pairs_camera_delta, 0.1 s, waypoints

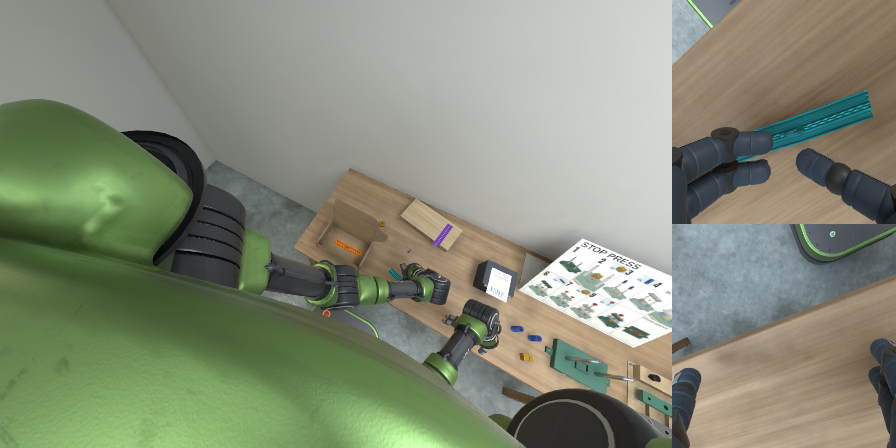R 477 415 837, 1 45 89, -68 -65 33, 126, tips 0 -75 146, 12 74 147, -12 74 146. L 292 242 936, -1 44 90, -29 -86 42, 16, tips 0 17 130, 12 -16 131, -12 -16 131. Base. Camera 981, 0 -44 -90

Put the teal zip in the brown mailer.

R: position x=+0 y=-1 z=+0 rotation rx=-0.1 ry=-0.5 rz=-0.5 thumb thumb_x=+0 thumb_y=+0 thumb_z=+0 index index_x=+0 index_y=+0 index_z=+0 middle middle_x=+0 middle_y=-1 middle_z=-1 | L: position x=+4 y=+7 z=+3 rotation rx=-0.1 ry=+9.9 rz=+19.3 grip=+1 thumb thumb_x=+0 thumb_y=+0 thumb_z=+0 index index_x=+0 index_y=+0 index_z=+1 middle middle_x=+0 middle_y=+0 middle_z=+1 | base forward=+0 left=+0 turn_left=+0.0
